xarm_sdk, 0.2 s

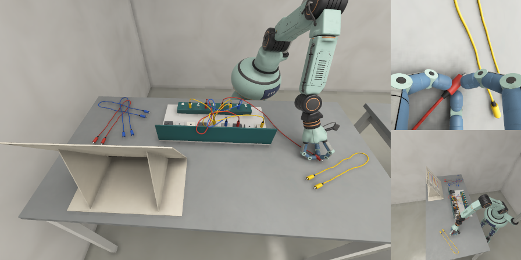R 536 -262 8, 59 2 -81, 44 -85 30, 15, tips 0 -15 132, 14 8 133, -14 9 133. Base. Camera 644 -931 688, -58 34 -74, 52 85 -2
arm.set_servo_cartesian([535.5, -262.2, 7.7, 159.8, -30.8, 37.9])
arm.set_gripper_position(93)
arm.move_thumb(0.0, -15.0, 131.8)
arm.move_index(13.8, 7.7, 132.8)
arm.move_middle(-13.8, 8.9, 132.6)
base.move(0.0, 0.0, 0.0)

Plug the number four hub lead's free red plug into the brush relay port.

arm.set_servo_cartesian([536.8, -263.5, 3.6, 159.1, -30.7, 38.5])
arm.set_gripper_position(0)
arm.move_thumb(0.0, -14.5, 132.9)
arm.move_index(10.1, 6.3, 132.8)
arm.move_middle(-12.3, 6.9, 132.7)
base.move(0.0, -0.1, 0.0)
